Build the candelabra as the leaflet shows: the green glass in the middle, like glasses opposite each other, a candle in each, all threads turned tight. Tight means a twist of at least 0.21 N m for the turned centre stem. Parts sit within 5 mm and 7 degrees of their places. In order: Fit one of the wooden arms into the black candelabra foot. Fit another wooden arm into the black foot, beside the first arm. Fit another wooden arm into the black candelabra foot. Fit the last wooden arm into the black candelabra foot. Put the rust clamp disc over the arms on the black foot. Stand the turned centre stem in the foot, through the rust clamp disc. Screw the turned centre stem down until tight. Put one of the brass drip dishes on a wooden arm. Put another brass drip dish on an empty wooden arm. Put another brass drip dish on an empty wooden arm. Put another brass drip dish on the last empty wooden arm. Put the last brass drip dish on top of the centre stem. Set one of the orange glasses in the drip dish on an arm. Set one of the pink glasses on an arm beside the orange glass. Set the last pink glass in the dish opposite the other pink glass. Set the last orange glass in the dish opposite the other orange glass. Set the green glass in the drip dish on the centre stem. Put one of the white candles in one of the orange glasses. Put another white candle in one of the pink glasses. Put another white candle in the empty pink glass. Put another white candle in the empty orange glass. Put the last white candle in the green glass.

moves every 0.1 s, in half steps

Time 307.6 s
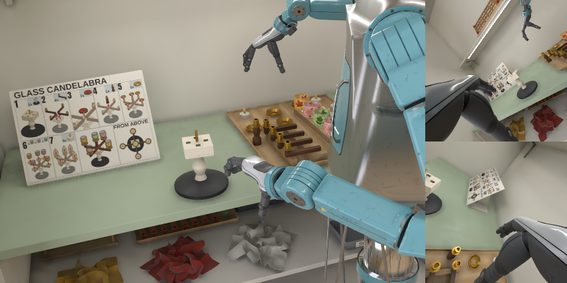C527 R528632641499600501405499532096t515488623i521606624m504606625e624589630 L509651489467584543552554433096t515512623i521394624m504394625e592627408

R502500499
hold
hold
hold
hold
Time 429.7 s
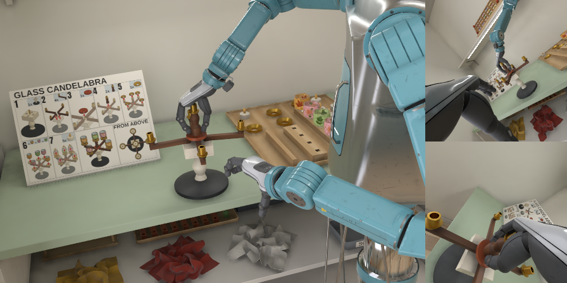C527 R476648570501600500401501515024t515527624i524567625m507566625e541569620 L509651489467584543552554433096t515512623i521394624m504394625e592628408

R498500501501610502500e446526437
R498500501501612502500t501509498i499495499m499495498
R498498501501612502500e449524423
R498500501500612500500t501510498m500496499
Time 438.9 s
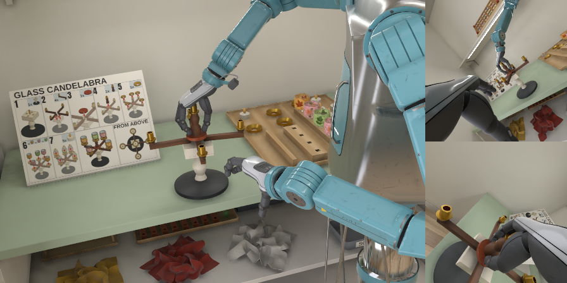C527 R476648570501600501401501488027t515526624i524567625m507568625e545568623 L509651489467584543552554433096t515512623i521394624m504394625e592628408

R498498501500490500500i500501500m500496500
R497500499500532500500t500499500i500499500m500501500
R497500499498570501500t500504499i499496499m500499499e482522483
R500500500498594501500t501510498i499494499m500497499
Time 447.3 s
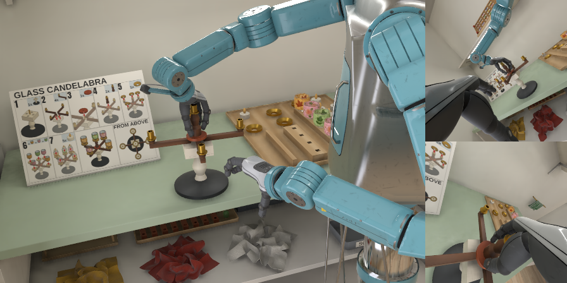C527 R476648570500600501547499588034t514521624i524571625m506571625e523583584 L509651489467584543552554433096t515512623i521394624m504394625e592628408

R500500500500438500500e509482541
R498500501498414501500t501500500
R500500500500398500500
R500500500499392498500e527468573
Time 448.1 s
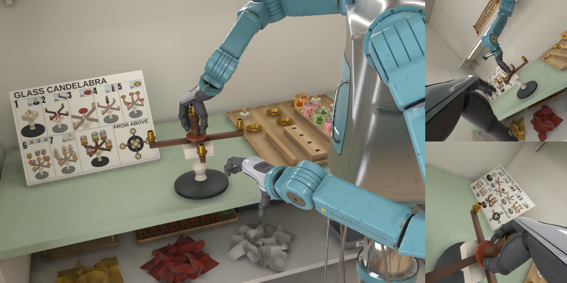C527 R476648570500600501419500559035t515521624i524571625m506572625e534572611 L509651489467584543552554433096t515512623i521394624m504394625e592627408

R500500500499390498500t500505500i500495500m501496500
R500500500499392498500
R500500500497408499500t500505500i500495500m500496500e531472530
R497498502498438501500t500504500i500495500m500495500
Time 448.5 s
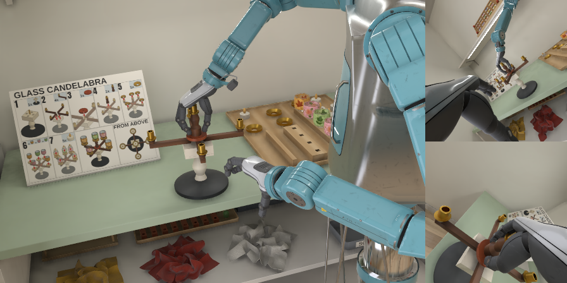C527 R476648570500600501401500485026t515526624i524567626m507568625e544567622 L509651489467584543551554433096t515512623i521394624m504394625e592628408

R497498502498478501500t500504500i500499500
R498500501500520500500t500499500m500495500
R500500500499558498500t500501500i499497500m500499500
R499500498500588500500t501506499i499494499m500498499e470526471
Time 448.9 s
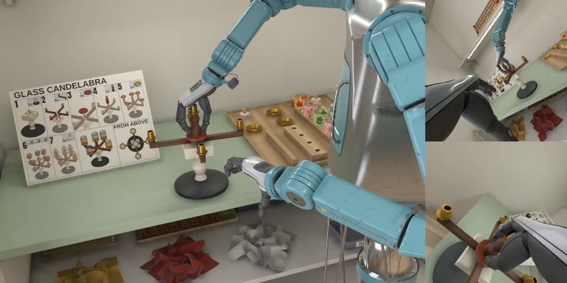C527 R476648570501600500400501494024t515526625i524566626m507565626e543568622 L509651489467584543552554433096t515512623i521394624m504394625e592628408

R499500498501606502500t501512497i499493498m500496498
R499500498501612502500t502515496i499492497m499494497e447526439
R499500503501612502500t502512497i499495499m499494498
R499498503501612502500t505509498i499496499m500495498e451526425
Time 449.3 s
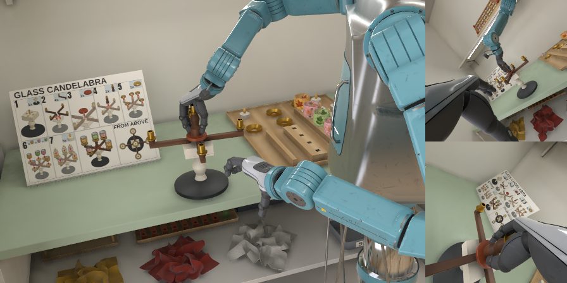C527 R476648570500600500420500560021t512528624i524564625m506564625e533574610 L509651489467584543552554433096t515512623i521394624m504394625e592627408

R497498499501612502500t506511497i499495499
R496498498500612500500t508512497i499494498m500497499
R495498496500610500500t511513497i498493498e470528422
R493498497501610502500t513511498
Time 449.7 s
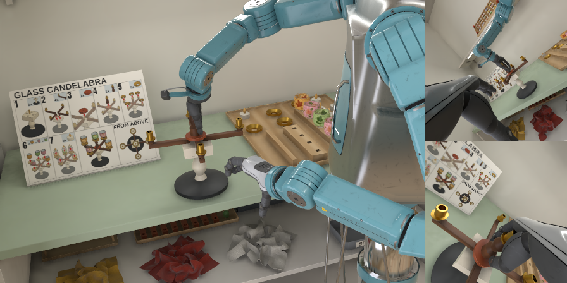C527 R477648570501600500501500600016t507531623i524564625m506560623e526581594 L510651489467584543551554433096t515512623i521394624m504394625e592628408

R492498498501594502500t507505500i499497499
R494500501501564502500t499500500i500499500m500500499
R492500503501536502500t500499500i500499500m500501500
Rt501498500i500501500m500501500
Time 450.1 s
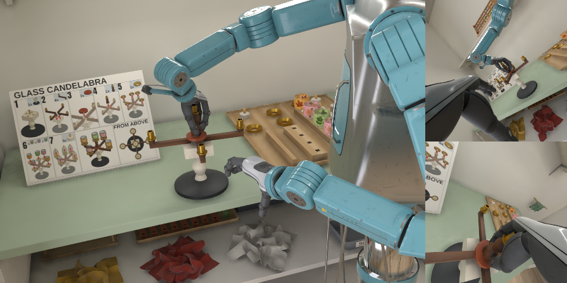C527 R477648570501600501549499587019t505529623i524565626m506562624e523584584 L509651489467584543552554433096t515512623i521394624m504394625e592628408

R494500501498504501500t503498500i500502500m500502500
R497500502t502498500i500503500m500502500
Rt505494500i500506499m500507500
Rt507493501m500509501
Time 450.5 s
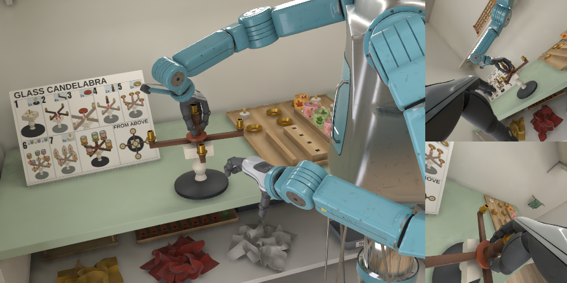C527 R476648570500600500551500586027t508525623i524569626m506566624e523584583 L509651489467584543552554433096t515512623i521394624m504394625e592628408

Rt507496501i500503500m500506501
R500500500500496500500t504499501
R500500500500478500500
R498500501500456500500e505486530
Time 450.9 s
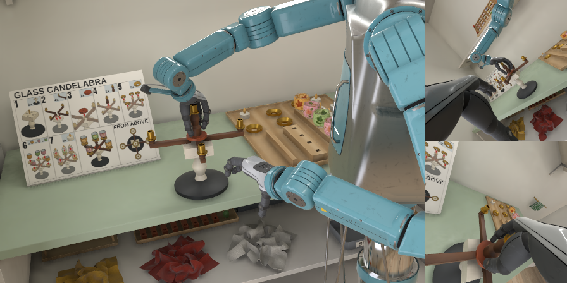C527 R476648570500600500545500589036t515521624i524572625m506572625e523584585 L509651489467584543552554433096t515512623i521394624m504394625e592628408

R498500501500432500500
R500500500500414500500
R502498499500406500500e521472564
R500500500500404500500
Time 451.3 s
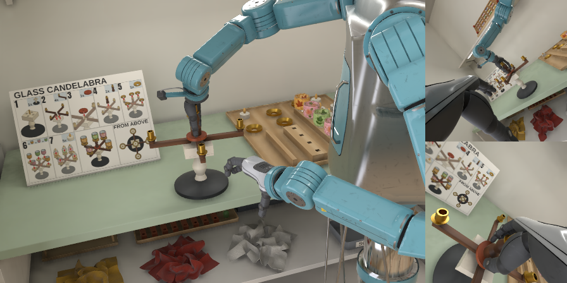C527 R476648570500600500496500600035t515521625i524572626m506572625e526579596 L509651489467584543552554433096t515512623i521394624m504394625e592628408

R500500500499404498500
R500500500499406498500t500504500i500497500m500498500e535472568
R500500500500406500500t500506500i500494500m500496500
R502500499498408501500t500506500m500496500
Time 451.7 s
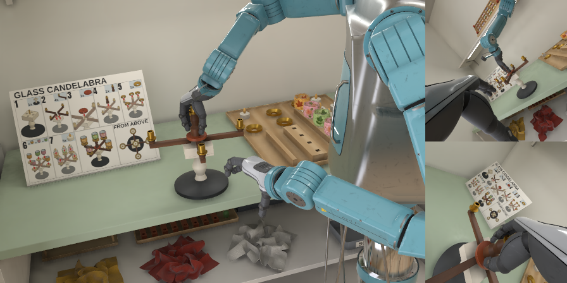C527 R476648570500600501424500566030t515524625i524569626m506570625e533574610 L509651489467584543552554433096t515512623i521394624m504394625e592628408

R501500502497424499500t500500499i500494500m500496501e539480551
R501500502499444498500t500499500i500494500m500496501
R500500500500468500500t500498500i499499500m500495500
R500500500m500494499
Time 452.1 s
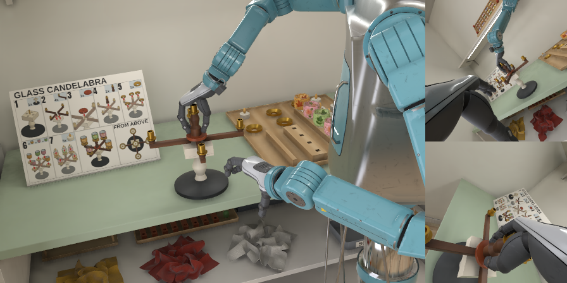C527 R476648570500600500404500527025t515525624i524565626m506565626e540570618 L509651489467584543552554433096t515512623i521394624m504394625e592628408

Rt501506499i499494499m500496499
Rt502521494i498486496m500490496
Rt504533487i497480493m499484492
Rt504536485i497479492m499482491
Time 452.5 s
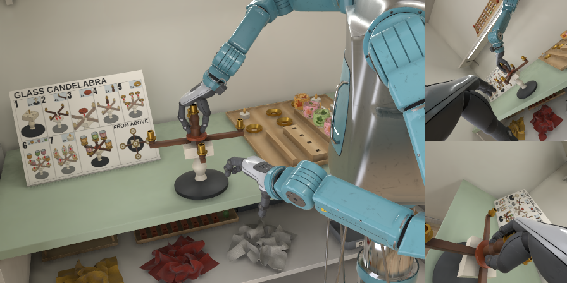C527 R476648570500600500404500527020t515528624i524564626m506563625e540571618 L509651489467584543552554433096t515512623i521394624m504394625e592628408

R500500500500504500500t503529489i497482493m499486493
R500500500500520500500t502524492i497485495m500488495
R500500500500536500500t503528490i496483494m500487494
R500500500500546500500t503524492i497485495m500488495
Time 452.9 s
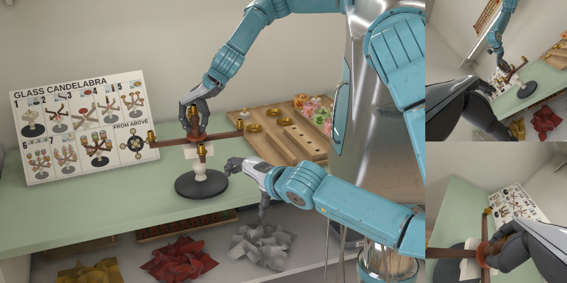C527 R476648570500600500410500544020t512528624i524563626m506563625e538572616 L509651489467584543552554433096t515512623i521394624m504394625e592628408

R501500502500548500500t506528490i497483494m500486494e477508472
R501500502500548500500t509531487i497482493m499484492
R501500502500544500500t511535485i496480492m499483492
R500500500500532500500
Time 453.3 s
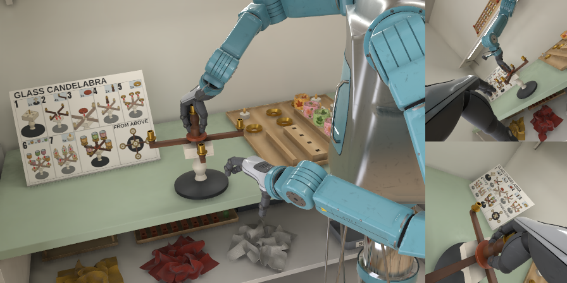C527 R476648570499600500429500570017t509530623i525562625m505562624e533574610 L509651489467584543552554433096t515512623i521394624m504394625e592628408

R500498500500522500500t512534485i495480492m500485493
R500498500500518500500t514534485e489496486
R500498500500516500500
R500498500500516500500
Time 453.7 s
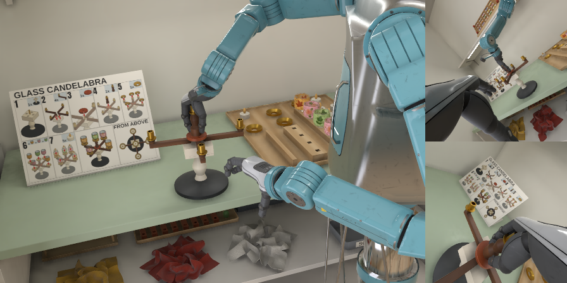C527 R476648570499600500438500579017t508530623i524562625m506562624e531575607 L509651489467584543552554433096t515512623i521394624m504394625e592628408

R500498500499516498500t516534485
R500498500499516498500
R499498498500518500500
R499498498500518500500t517535485
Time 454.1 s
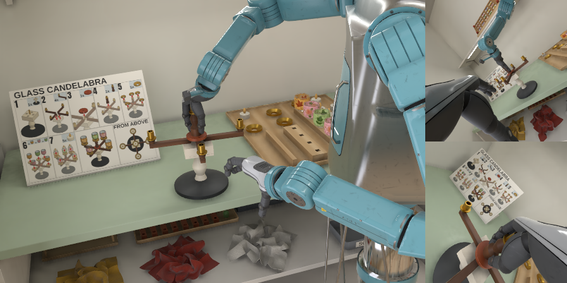C527 R476648570499600499448500586017t508529623i524562625m506562624e530576605 L509651489467584543552554433096t515512623i521394624m504394625e592628408

R499498498500516500500
R499498498500516500500t518535484i496480492
R499498498500518500500
R499498498500518500500
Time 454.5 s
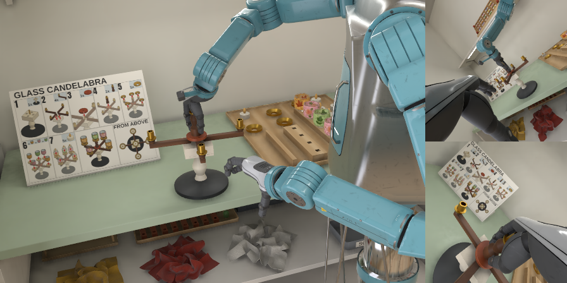C527 R476648570499600500458500591017t508529623i523562625m506562624e529577603 L509651489467584543552554433096t515512623i521394624m504394625e592628408

R499498498500518500500t520535484
R500500500500494500500
hold
hold
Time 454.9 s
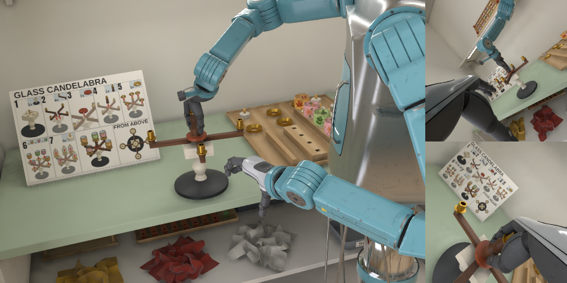C527 R476648570499600500456500590018t510529623i523563626m506561624e529577603 L509651489467584543552554433096t515512623i521394624m504394625e592628408

Rt519536483i497478491
hold
Rt512521493i499488496m500492497
Rt501502500i500499500m500499500
Rt500499500i500501500m500501500
Rt500499500i499502500m500501500
Rt501499500i499502500m500502500
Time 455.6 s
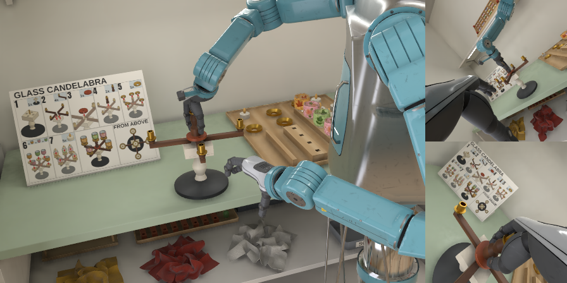C527 R476648570499600500457500590022t509526624i523564626m506563625e529577603 L509651489467584543552554433096t515512623i521394624m504394625e592628408

Rt501498500i499502500m500502500
Rt503493500i500507500m500508500
Rt505492500i501508499m500510500
Rt504496500m500507500
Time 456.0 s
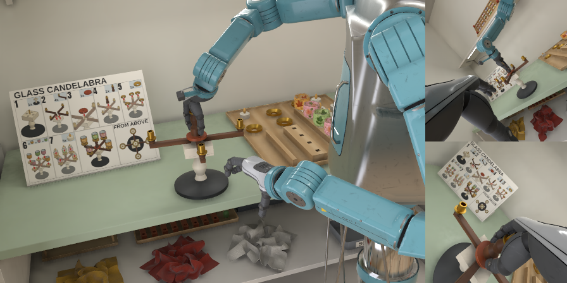C527 R476648570499600500457500590032t511522624i523569626m506569625e529577603 L509651489467584543552554433096t515512623i521394624m504394625e592628408

hold
hold
Rt501501500
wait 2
R500480500
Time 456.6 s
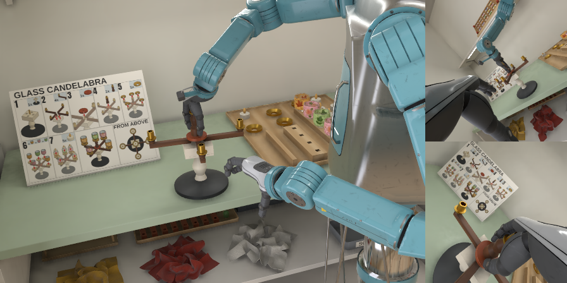C527 R476648570499600500457500590038t515520624i524574625m506573625e529577603 L509651489467584543552554433096t515512623i521394624m504394625e592628408

R500460500
R500444500
R500434500e500462507
R500430500e500456507
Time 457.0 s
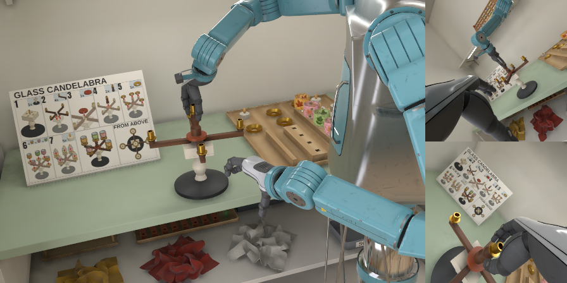C527 R476637570499600500457500590038t515520624i524574625m506573625e529571604 L509651489467584543552554433096t515512623i521394624m504394625e592628408

R505436504
R526462526
R550488554t500496500i500503500m500504500
R563510571500504500500t500490500i500509500m500510500
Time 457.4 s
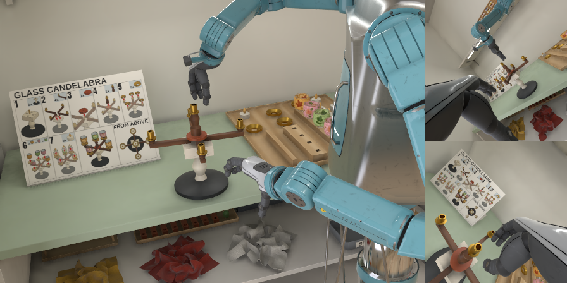C527 R483628578499600500457500591042t515518624i524576625m506576625e534566612 L509651489467584543552554433096t515512623i521394624m504394625e592628408

R565524577500508500500t500486500i500513500m500514500
R562532579499514498500m500510500e559506557
R557534583499520498500
R553536585502522499500
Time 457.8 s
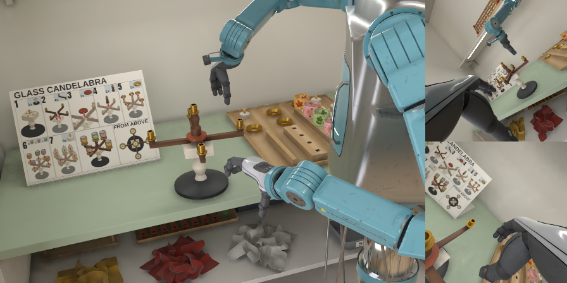C527 R496635595499600499468500595066t515506624i524587625m506587625e548568625 L509651489467584543552554433096t515512623i521394624m504394625e592628408

R551538586502522499500
R547538586499520498500
R543540587499520498500
R541542588502522499500e556506526
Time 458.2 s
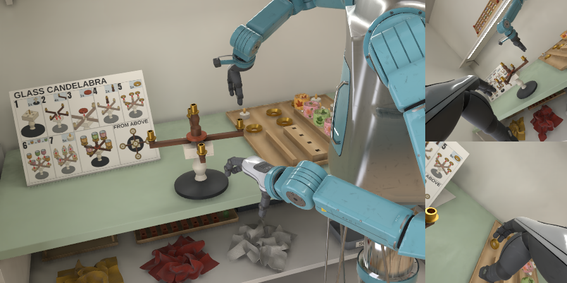C527 R505642612500600499482501598066t515506624i524587625m506588625e562572634 L509651489467584543552554433096t515512623i521394624m504394625e592628408

R538544587502522499500e550506520
R532546589500520500500e546506516
R530550590500520500500e535508511
R526550587501522502500
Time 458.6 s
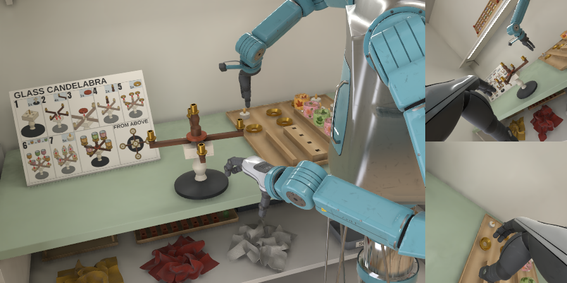C527 R514654634500600499500501600066t515506624i524587625m506588625e572573637 L509651489467584543552554433096t515512623i521394624m504394625e592628408

R524554587501522502500
R520558584500520500500
R515562580502520499500
R509566567502520499500
